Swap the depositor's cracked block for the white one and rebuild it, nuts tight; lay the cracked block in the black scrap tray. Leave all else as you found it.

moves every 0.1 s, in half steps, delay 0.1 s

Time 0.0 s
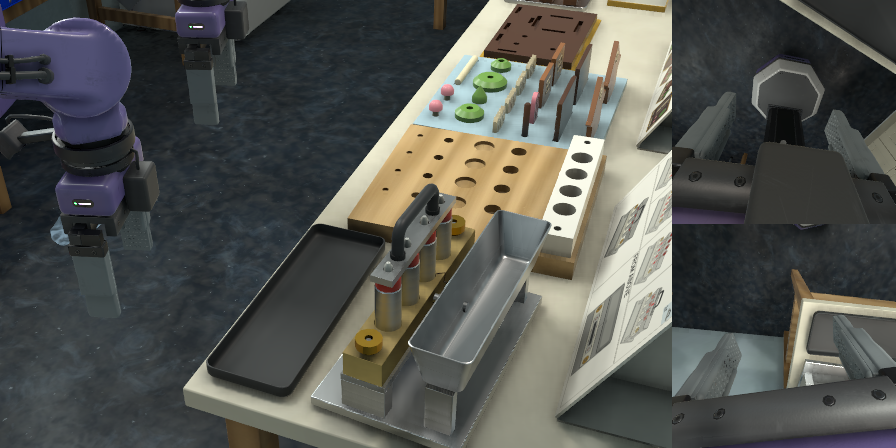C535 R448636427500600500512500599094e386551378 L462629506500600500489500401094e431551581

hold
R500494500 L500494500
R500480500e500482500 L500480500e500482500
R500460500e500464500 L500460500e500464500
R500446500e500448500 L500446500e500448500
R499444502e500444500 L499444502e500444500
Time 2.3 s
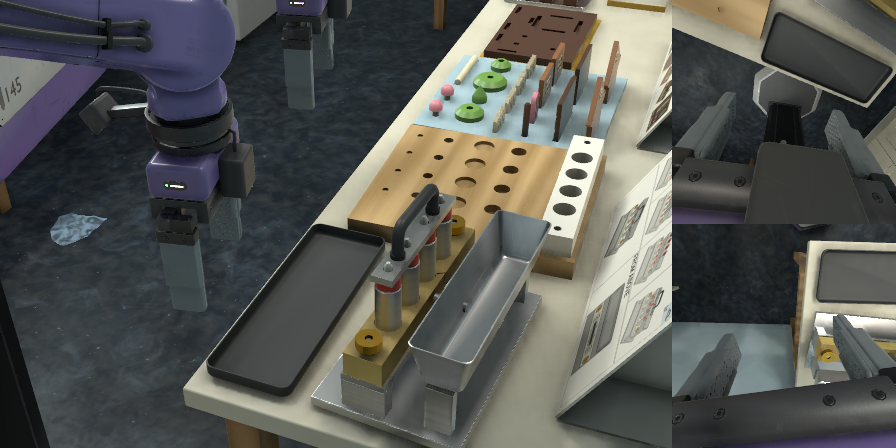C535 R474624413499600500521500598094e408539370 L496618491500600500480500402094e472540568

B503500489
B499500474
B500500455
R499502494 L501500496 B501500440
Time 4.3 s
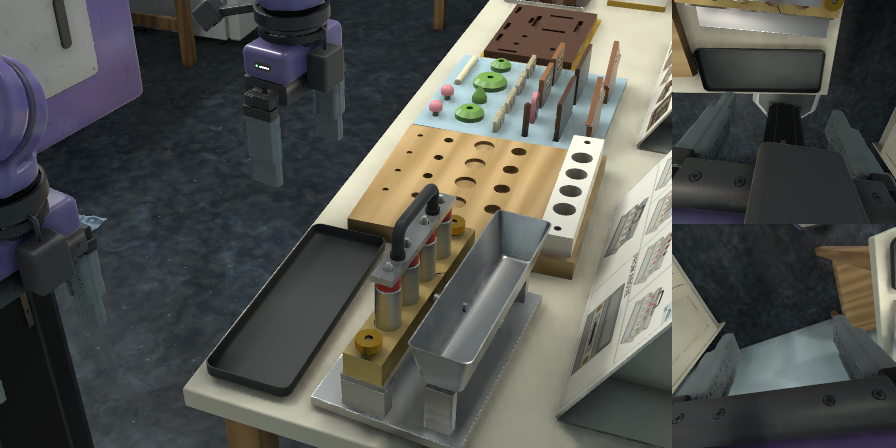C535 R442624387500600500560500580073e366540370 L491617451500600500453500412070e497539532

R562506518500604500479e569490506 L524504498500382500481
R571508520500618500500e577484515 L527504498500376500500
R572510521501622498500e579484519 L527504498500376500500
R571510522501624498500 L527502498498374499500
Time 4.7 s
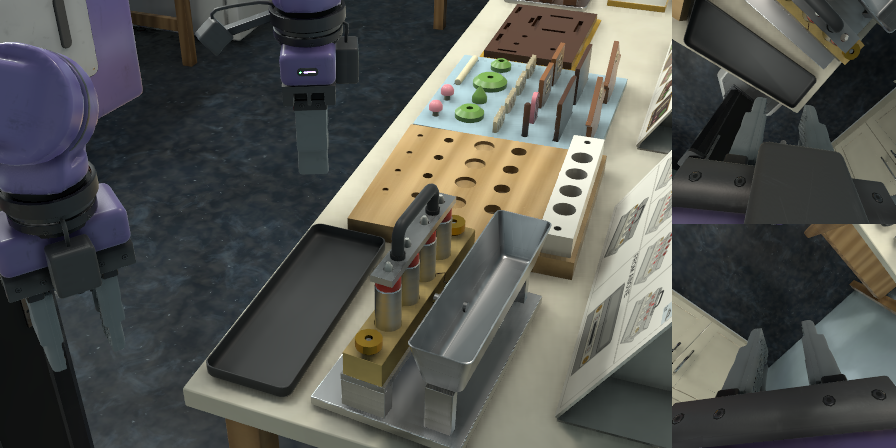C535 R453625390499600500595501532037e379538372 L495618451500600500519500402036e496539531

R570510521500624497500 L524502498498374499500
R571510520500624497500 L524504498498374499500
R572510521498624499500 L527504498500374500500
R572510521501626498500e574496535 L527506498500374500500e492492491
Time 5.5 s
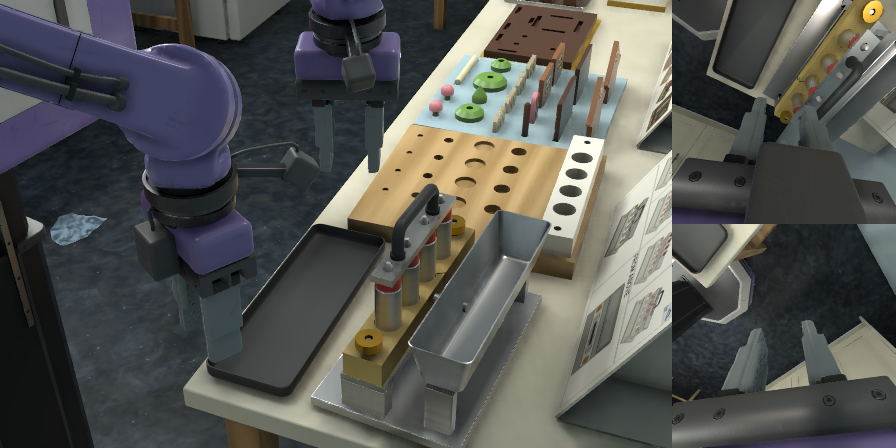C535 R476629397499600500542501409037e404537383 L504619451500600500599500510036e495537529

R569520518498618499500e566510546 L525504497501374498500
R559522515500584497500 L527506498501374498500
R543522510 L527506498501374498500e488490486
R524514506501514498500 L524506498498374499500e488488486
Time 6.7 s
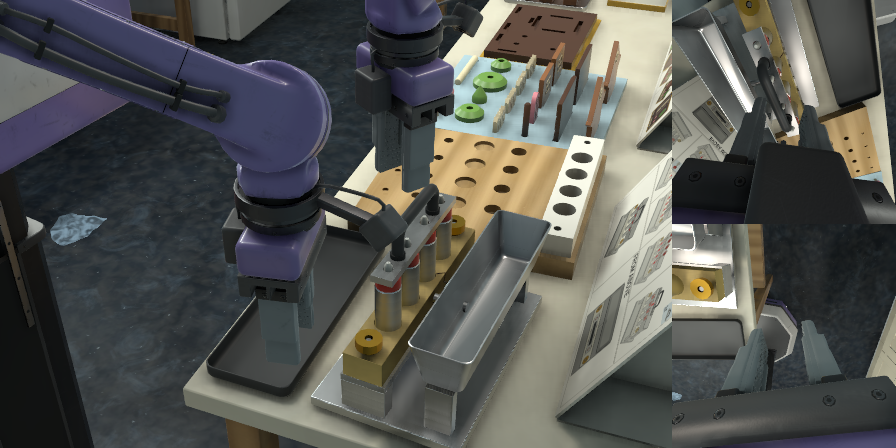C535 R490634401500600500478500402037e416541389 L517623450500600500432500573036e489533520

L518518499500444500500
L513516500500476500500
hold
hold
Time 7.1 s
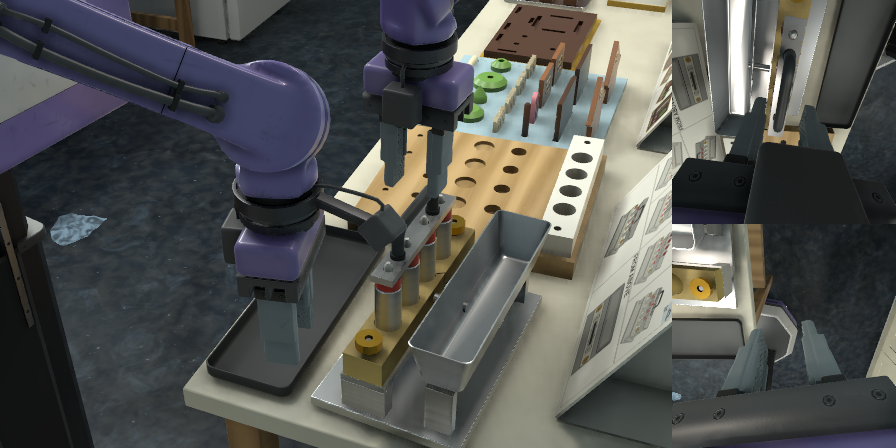C535 R490634401500600500478500402037e416540389 L520626450500600500411500546036e490533518

hold
hold
hold
L499528502
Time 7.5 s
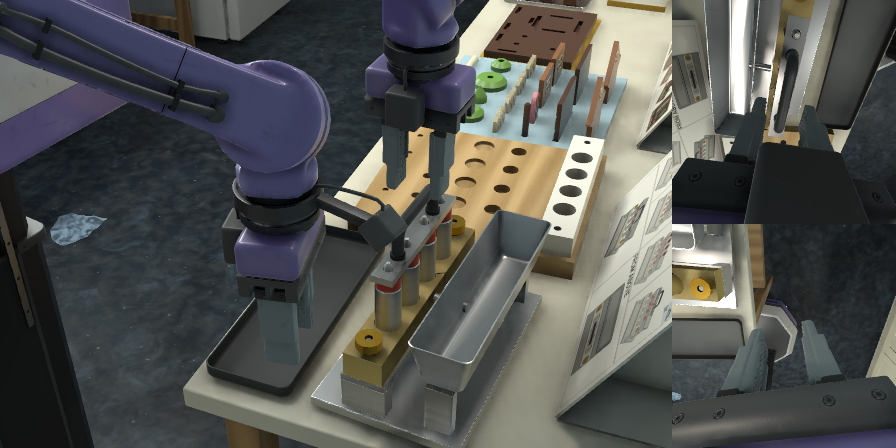C535 R490634401500600500478500402037e416541389 L520626450500600500411500546036e490533518

L498554503
L496562502
L497548500
L498526499
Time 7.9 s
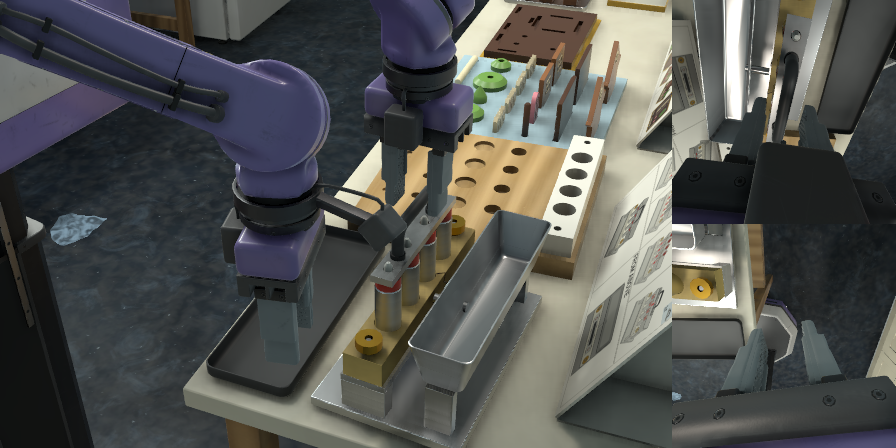C535 R490634401500600500478500402037e416540389 L520633450500600500411500546036e492536516

L499512502
hold
hold
hold
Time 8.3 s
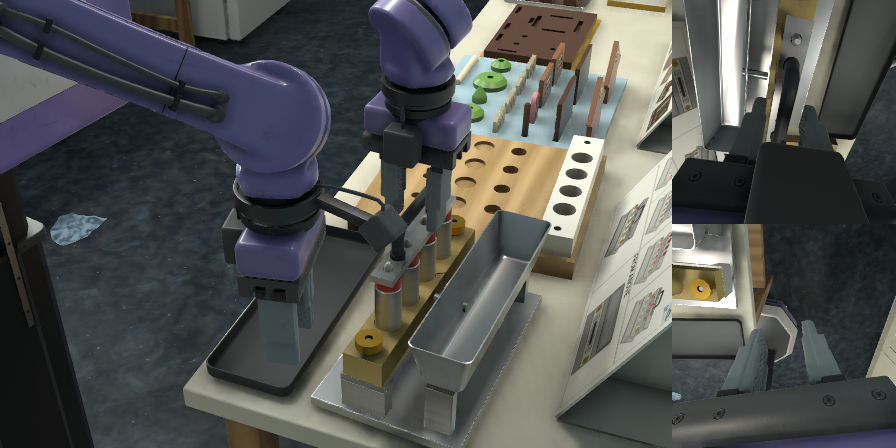C535 R490634401500600500478500402037e416541389 L520636450500600500411500546036e493537516

L500500500500498500464
hold
hold
hold
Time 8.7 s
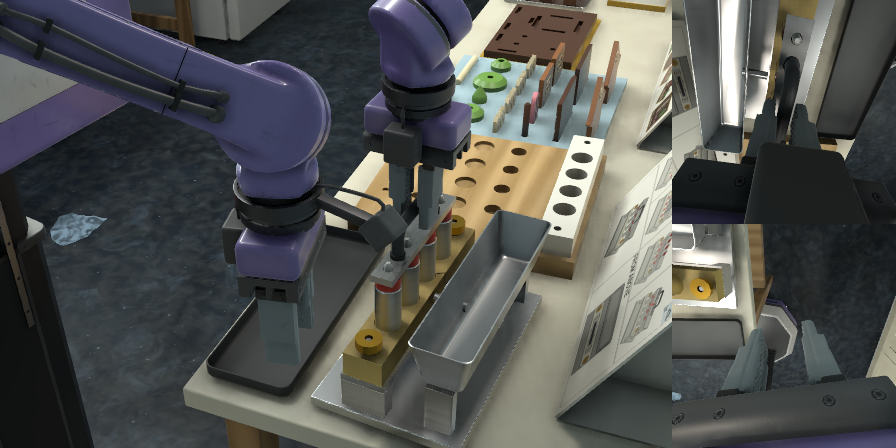C535 R490634401500600500478500402037e416541389 L520636450500600500411500545013e493537516

L500496500
L500484500
L500466500
L502436501
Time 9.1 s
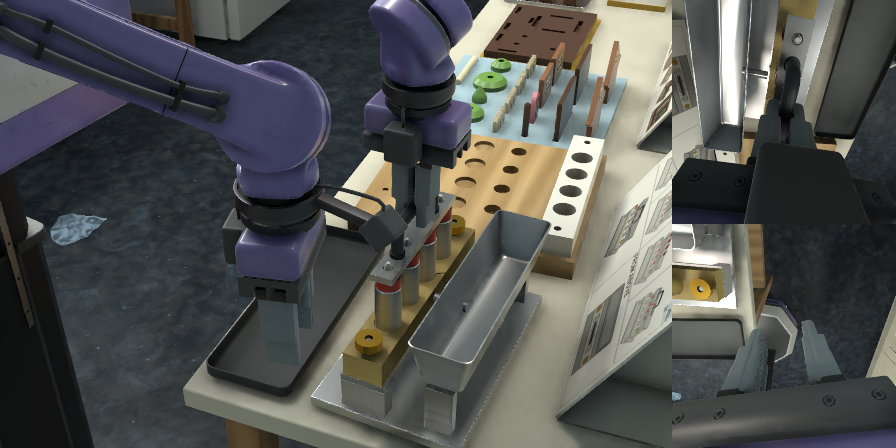C535 R490634401500600501478500402037e416541389 L520634450500600500411500545012e492536517

L504414508
L515416529
L531438557500498500500e485476555
L551474588500496500500e497488566
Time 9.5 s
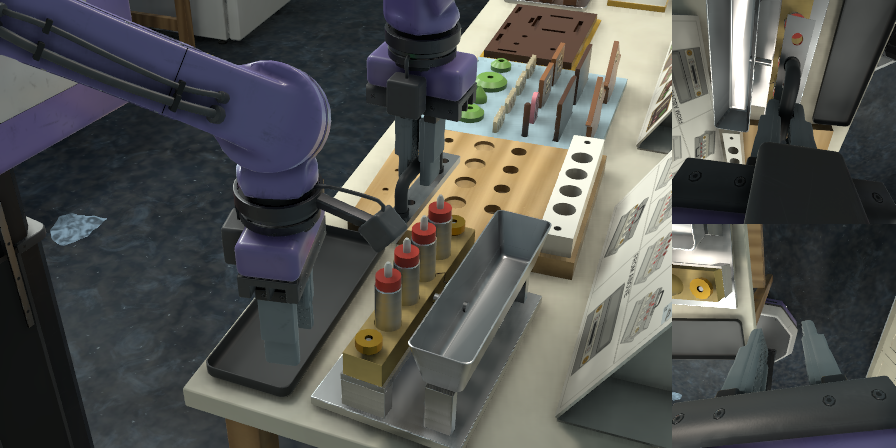C535 R490634401500600501478501402037e416541389 L522621454500600500411500545012e489532523

L562504606500494500500e505500572
L567526616500494500500e512512573
L566540614e516518568
L564548613500496500500e518524562
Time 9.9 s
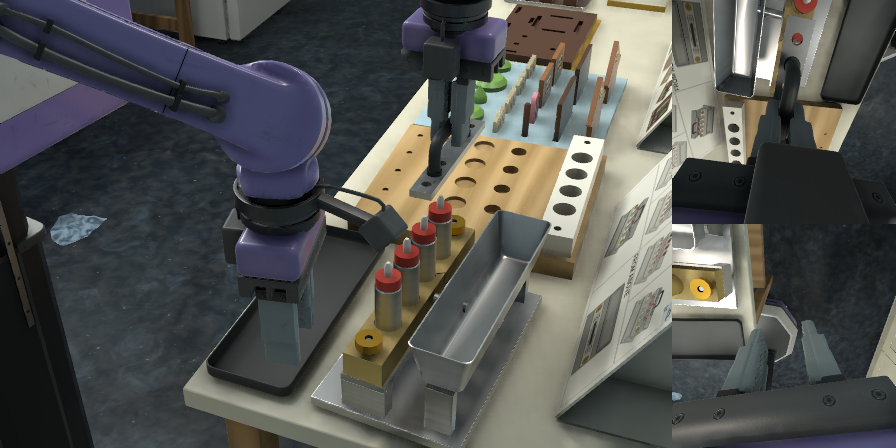C535 R490634401500600501478500402037e416541389 L533624473500600500409500542012e490533536

L562554609500496500500
L562558609501494498500
L563562608501494498500
L562568606
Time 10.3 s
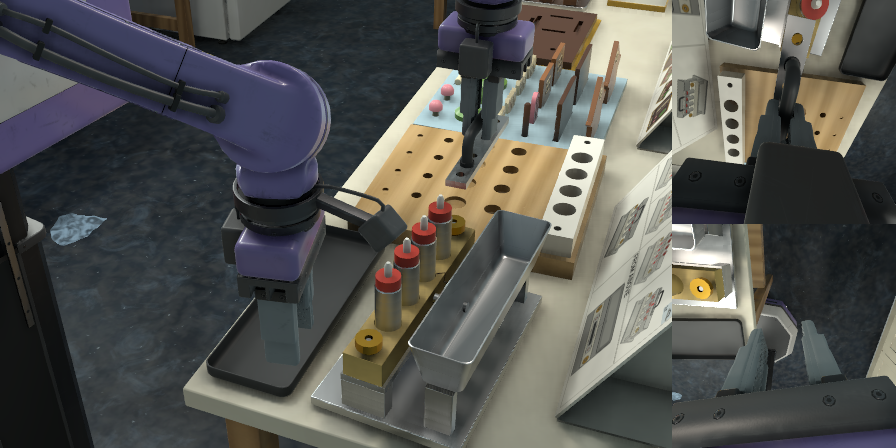C535 R490634401500600501478501402037e416540389 L543633491500600500408500540012e493538545

L560572605500496500500
L557576603500494500500
L556578597
L550584589501496498500
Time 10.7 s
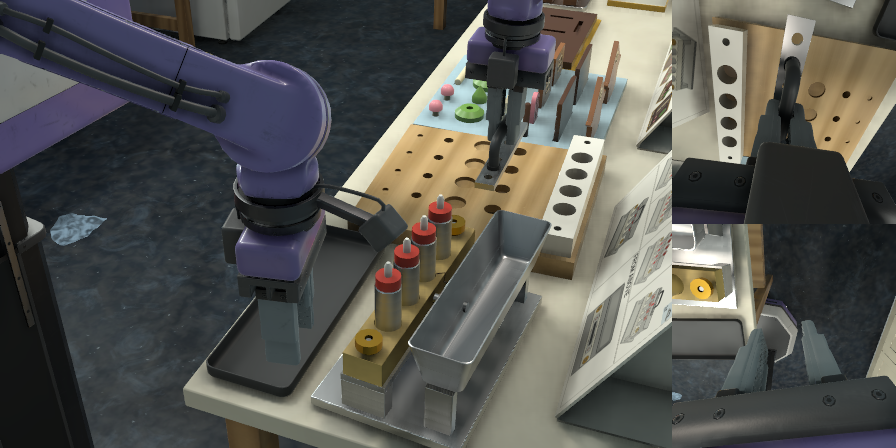C535 R490634401500600500478500402037e416540389 L553646509499600499407500537012e497546553

L544586577501496498500
L531574555
L518556532e518532496
L507530513
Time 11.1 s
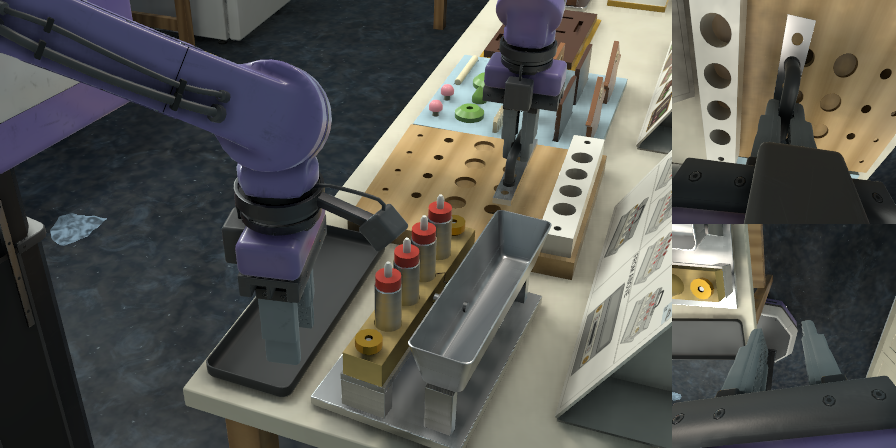C535 R490634401500600500478500402037e416540389 L559660520500600500407500536012e502555555

hold
L498500499
hold
hold
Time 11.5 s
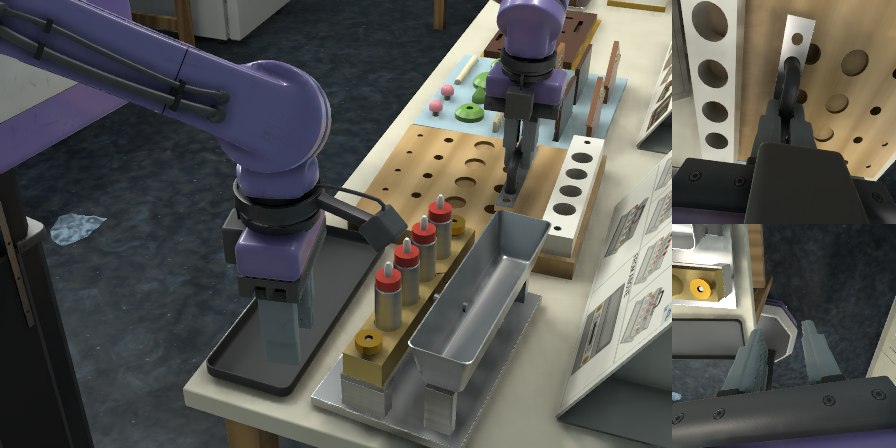C535 R490634401500600500478500402037e416540389 L559662520500600500407500536012e502555554

L502510501
L502520501500502500500
L502526501
L501522498
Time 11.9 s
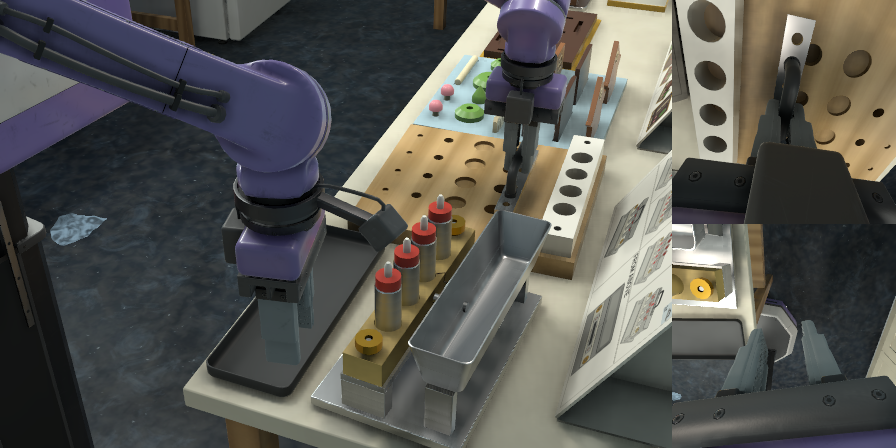C535 R490634401500600500478500402037e416540389 L560665520500600500407500536012e503557554

L500514500500500500500
L500508500500500500524
hold
hold
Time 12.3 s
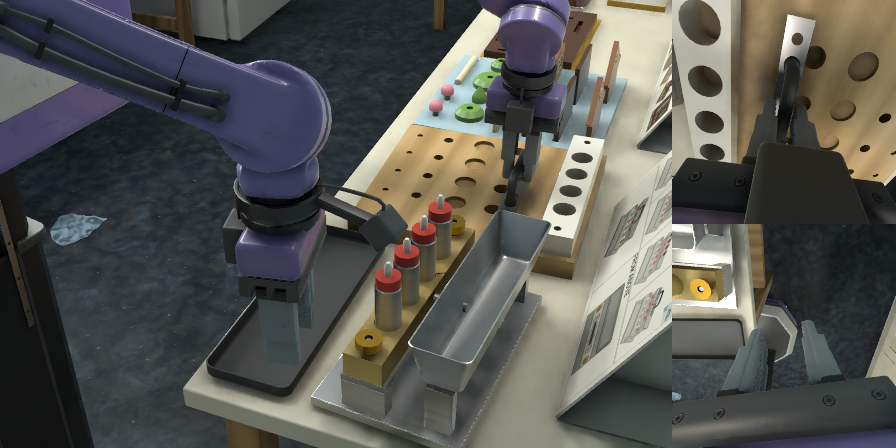C535 R490634401500600500478500402037e416540389 L560667520500600500407500536036e504559553

hold
hold
L498488499
L498472499
L498446496
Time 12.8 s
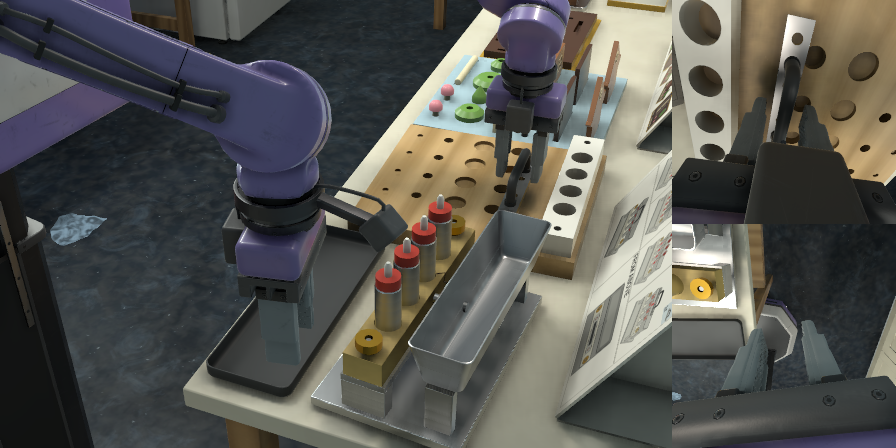C535 R490634401500600500478500402037e416540389 L560665520500600500407500537036e503558554

L493426489
L480416467500502500500
L464418442502504501500
L451428419502506501500
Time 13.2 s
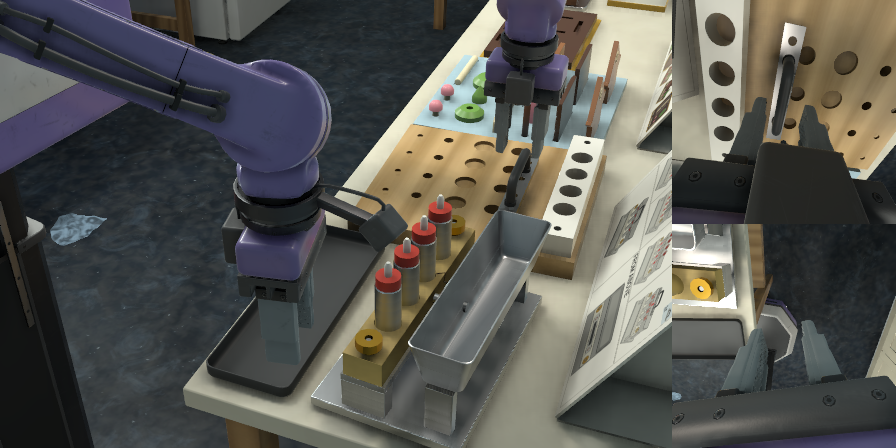C535 R490634401500600500478500402037e416541389 L557652516500600500407500537036e499550555

L441440406502506501508
L437450398500506500500e485456458
L437458395499506502500e487460452
L435464394499506502500
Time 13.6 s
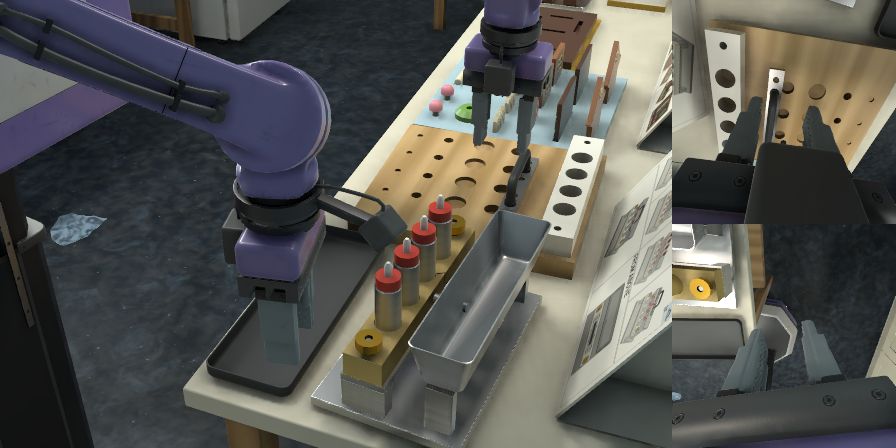C535 R490634401500600500478500402037e416540389 L548643499500600500409500541044e496542548

L434468393499506502500
L434472393500506500500
L435476391500506500500
L437484395500506500500
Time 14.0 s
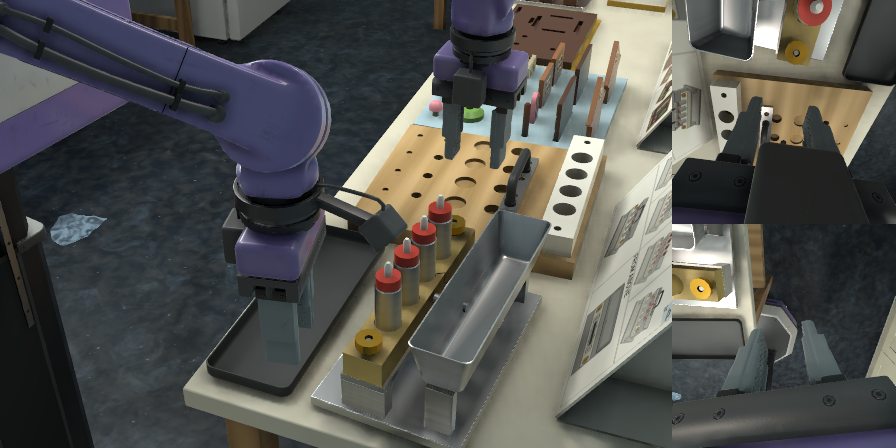C535 R490634401500600500478500402037e416540389 L537638481500600501410500544044e495538538

L441492401
L453500423
L469506448499502502500
L484506475
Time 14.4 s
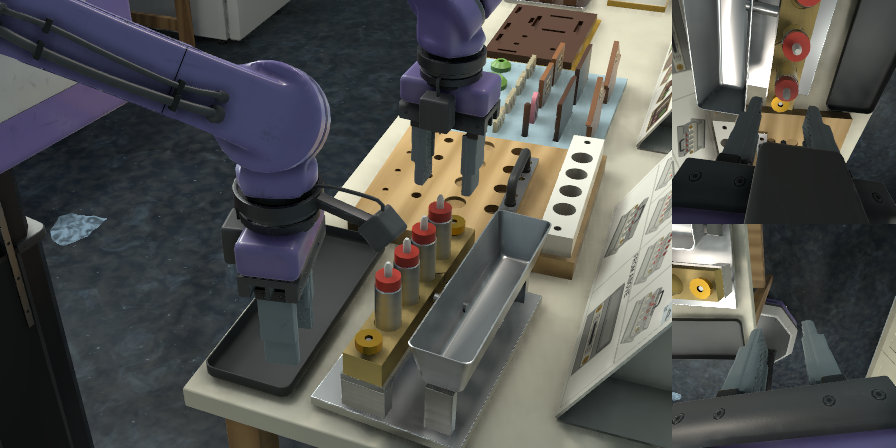C535 R490634401500600501478500402037e416540389 L528637466500600501411500545044e495537529

hold
hold
L500500500
hold
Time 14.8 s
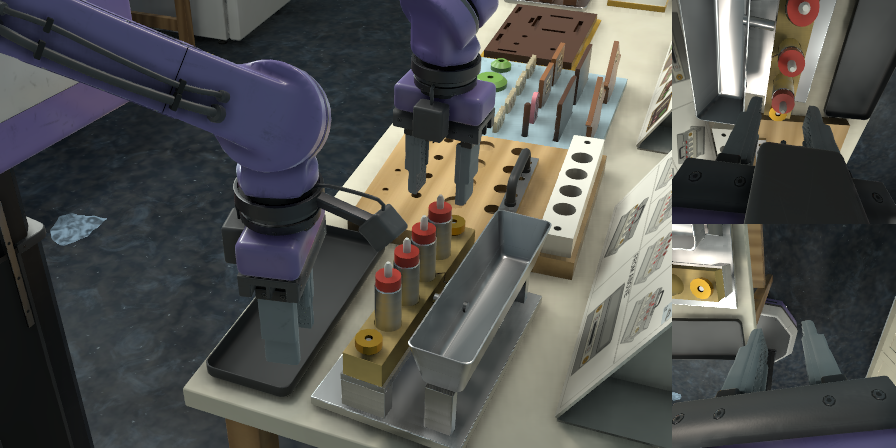C535 R490634401500600500478500402037e416540389 L528638465500600500411500546044e495537528

L500502500
L500518500
L502538501
L502562501
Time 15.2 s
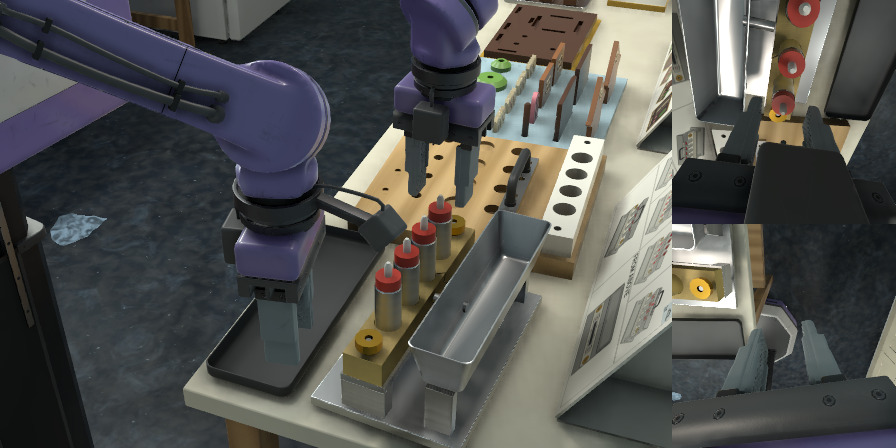C535 R490634401500600500478500402037e416540389 L528640465500600500411500546044e496539527

L502574501e520528475
L500566500
L500548500
L500524500498500499500
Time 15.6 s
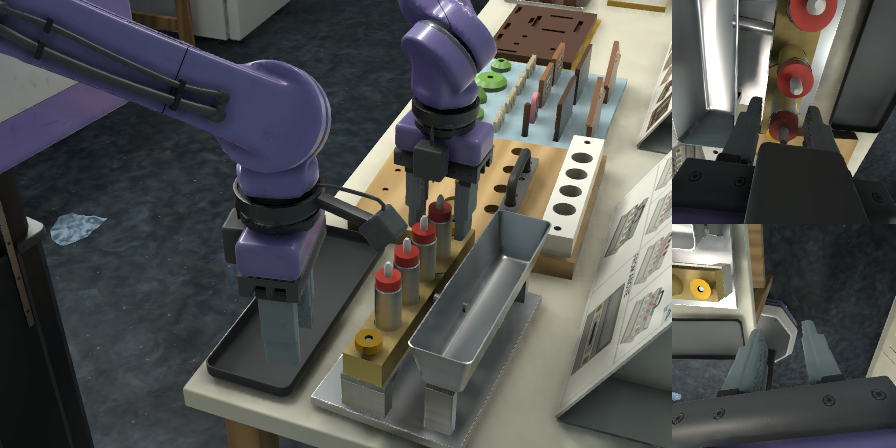C535 R490634401500600500478500402037e416540389 L528651465500600500411499546044e499543523

L499512502
hold
hold
hold
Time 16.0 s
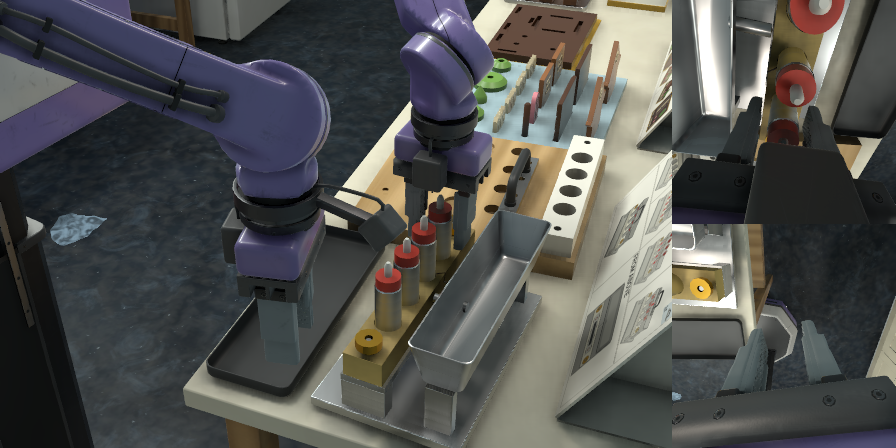C535 R490634401500600500478500402037e416540389 L528653465500600500411500546044e500544523

L500498500500500500460
L500498500500500500460
L500498500500500500461
hold
L500496500
L498484499
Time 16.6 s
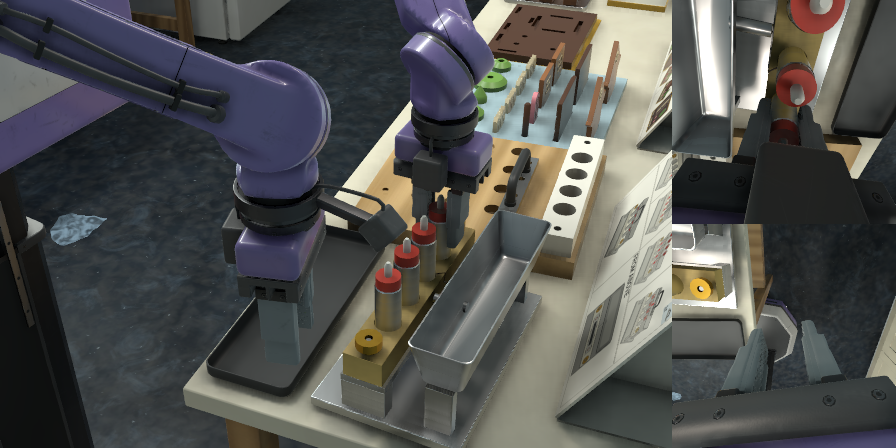C535 R490634401500600500478500402037e416540389 L528653465500600500411500546028e500544523

L498466499
L499440502
L499420507
L508424529500498500500
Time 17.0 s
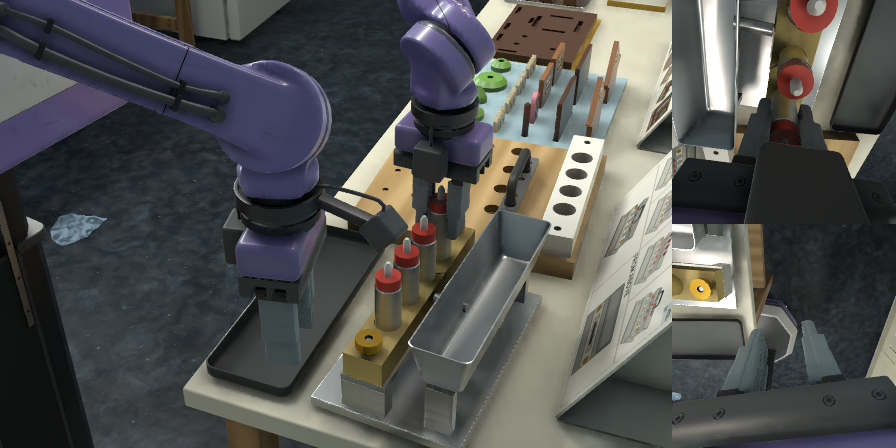C535 R490634401500600501478501402037e416540389 L528647465500600500411500546028e497540526

L516442558
L527472592502496501500
L536492617500496500500e485492585
L539510632500494500500e486500586
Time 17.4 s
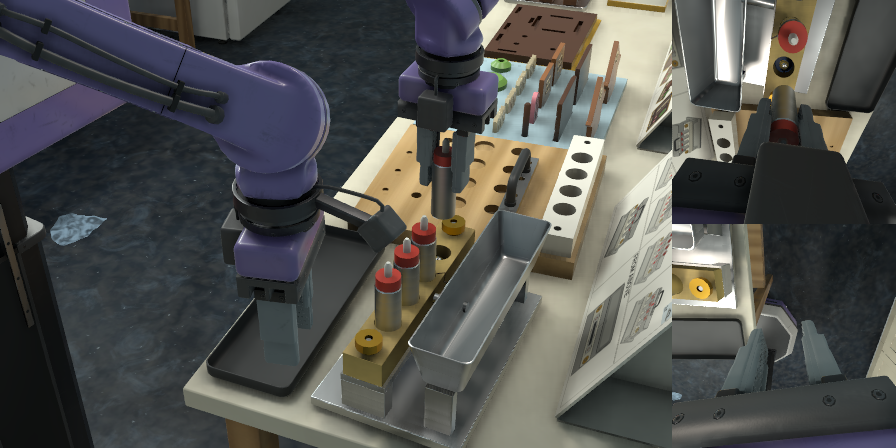C535 R490634401500600501478501402037e416540389 L531637475500600500410500545028e494537538

L538518636
L540524635502496501500
L538530633503496500500
L539534632503494500500
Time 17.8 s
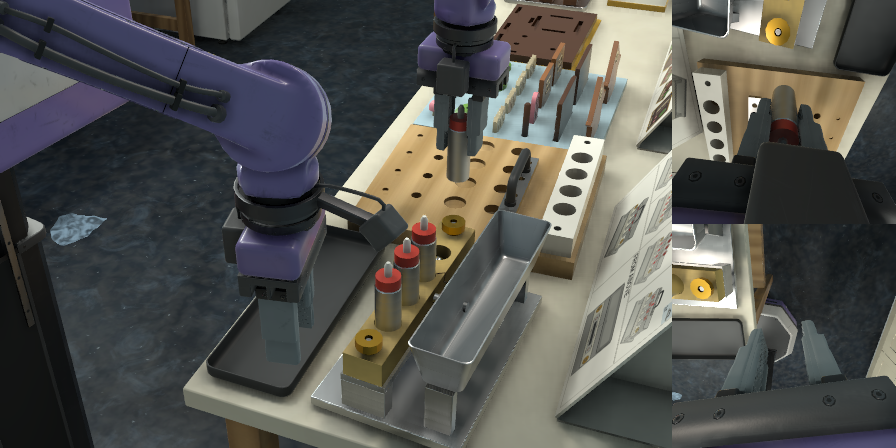C535 R490634401500600501478501402037e416540389 L537640498500600499409500542028e492539553

L538536633
L539538632502494501500
L539540632
L538544631501494498500e492530547
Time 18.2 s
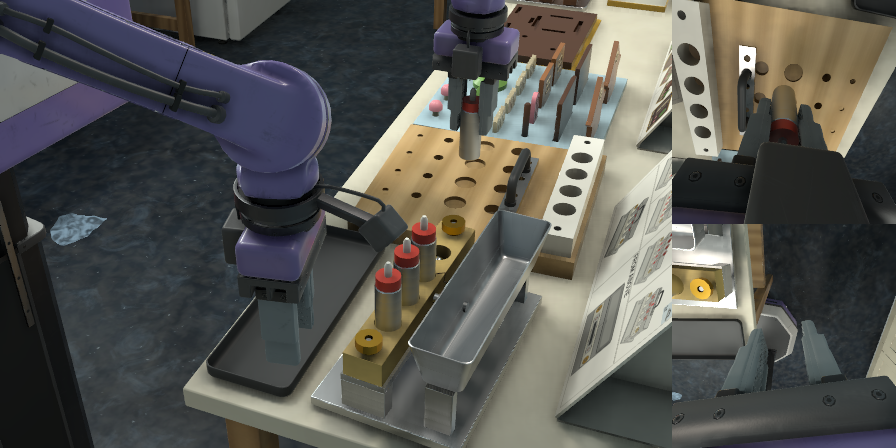C535 R490634401500600501478501402037e416540389 L544646520499600499408500539028e490544564

L538546631501496498500
L536548627501496498500
L533548617503496500500
L527542592
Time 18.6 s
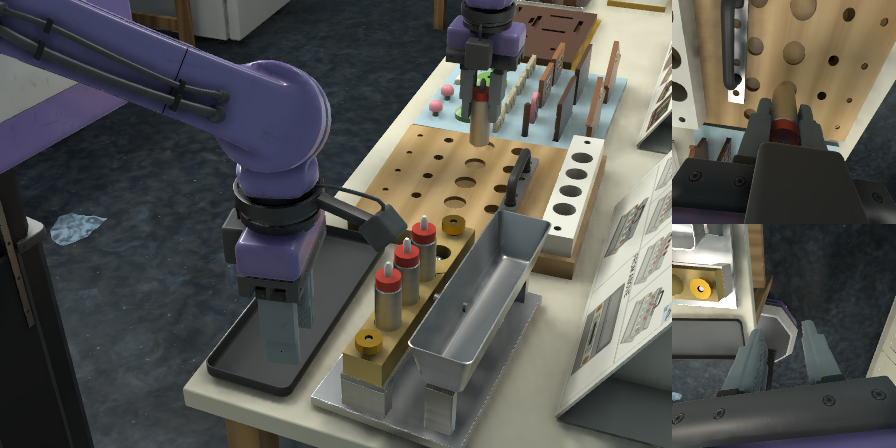C535 R490634401500600501478501402037e416540389 L550654542500600499407500537028e489550572

L519534563
L510520533
hold
hold
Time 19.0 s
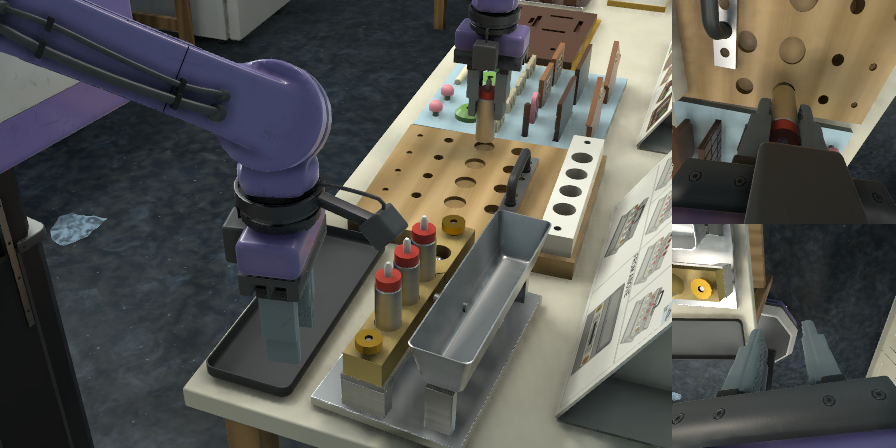C535 R490634401500600500478500402037e416540389 L553660552500600500407500536028e490554574

hold
hold
L500510500
L500520500
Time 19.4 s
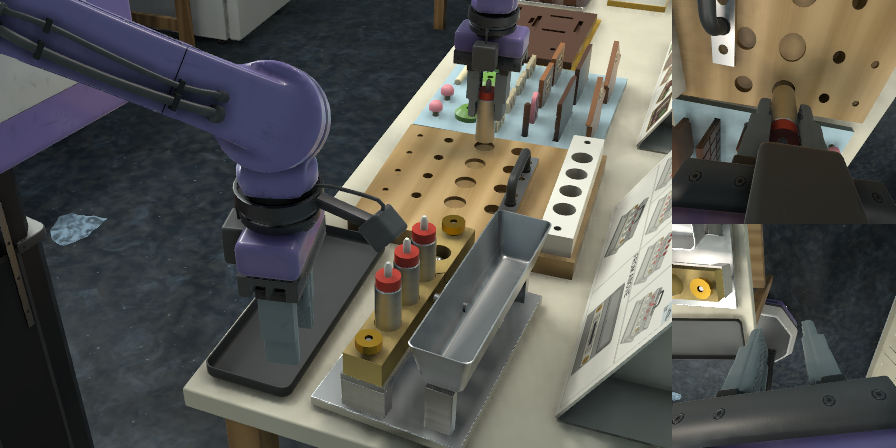C535 R490634401500600500478500402037e416540389 L553660552500600500407500536028e490554574

L500524500
L500520500
L500512500
L500508500498500499517
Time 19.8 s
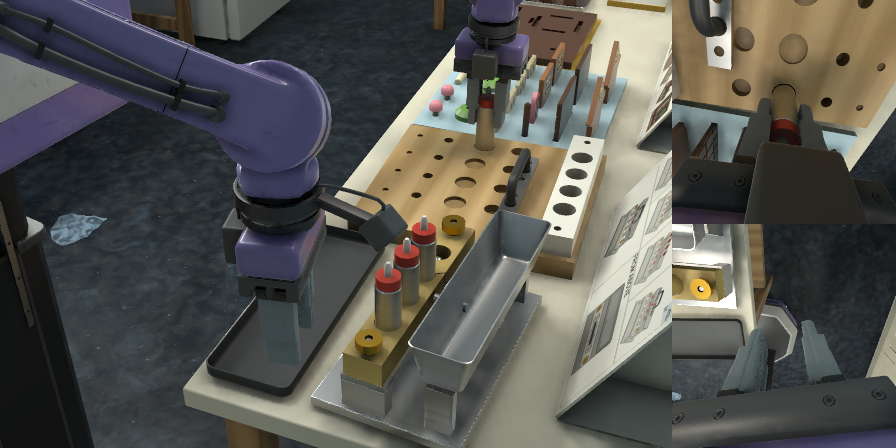C535 R490634401500600500478500402037e416540389 L553664552500600500407500536028e491556574

hold
hold
hold
L498498499
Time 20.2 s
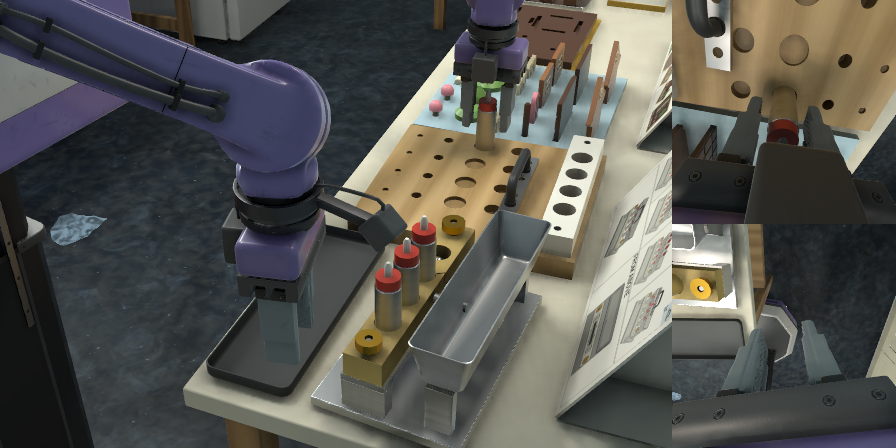C535 R490634401500600500478500402037e416540389 L553665552500600500407500536045e491557574

L498486499
L498468499
L498442496e486454482
L495422486e483430464
L486412459502502501500e482418448
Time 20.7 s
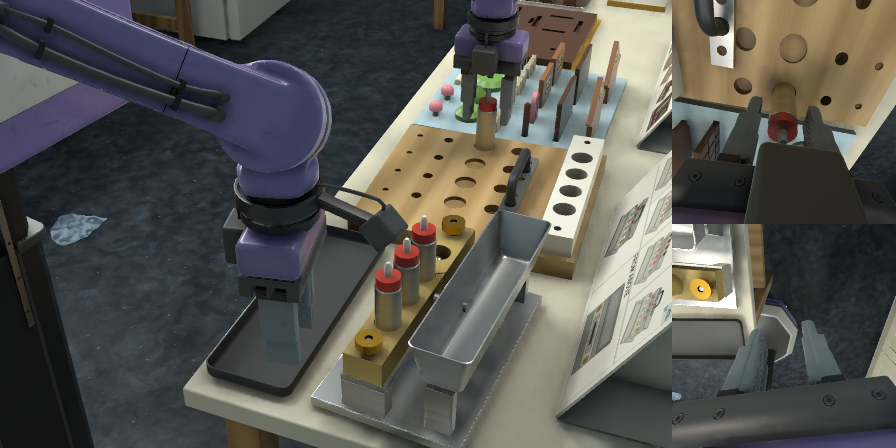C535 R490634401500600500478500402037e416541389 L553659552500600500407501536045e489550572

L475416428502504501500e481426450
L468432401e483440454
L463446388500504500500e488454457
L461458381499504502500e494462455
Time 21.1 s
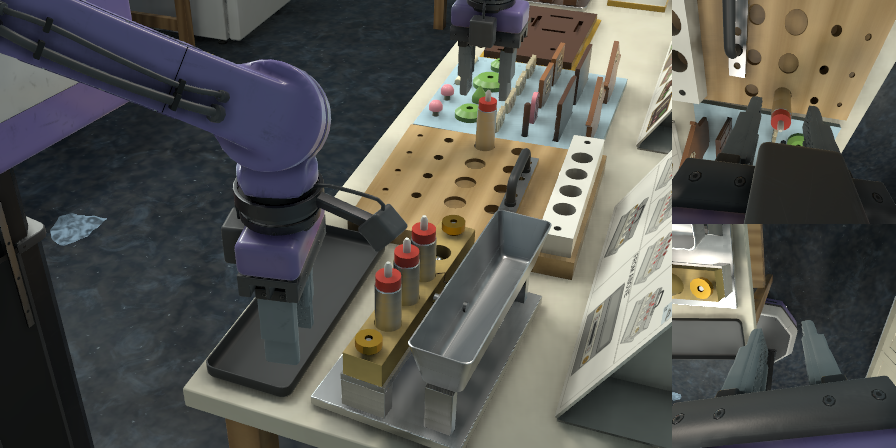C535 R490634401500600500478500402037e416541389 L549645540501600500407500538045e486539564

L461466378499504502500
L460472375499504502500
L459478374499504502500
L457482373499504502500
